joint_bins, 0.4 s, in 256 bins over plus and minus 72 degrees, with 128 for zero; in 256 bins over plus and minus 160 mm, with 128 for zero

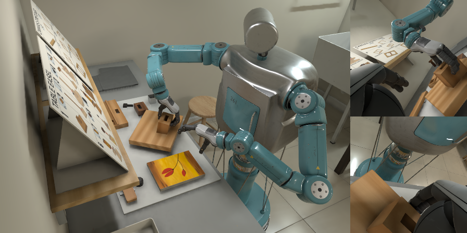R joints 88 50 -81 112 103 -87 -72, 404 -200 114, 18 -20 -96, -66 70 -27, 46, tips 16 16 125, 21 77 125, 4 78 126. L joints 40 43 -46 133 51 -40 5, 419 17 158, 26 -51 -82, -38 73 -57, 96, tips 15 12 123, 21 -106 124, 4 -106 125. Torso joints 262. Camera 957 651 895, -46 -65 -60, -84 55 5

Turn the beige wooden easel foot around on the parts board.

128 129 128 130 123 137 156 82 128 128 128 128 128 128 128 128 128 128 128 128 128 128 128 128 255 128 128 128 128 128 128 128 128 128 129
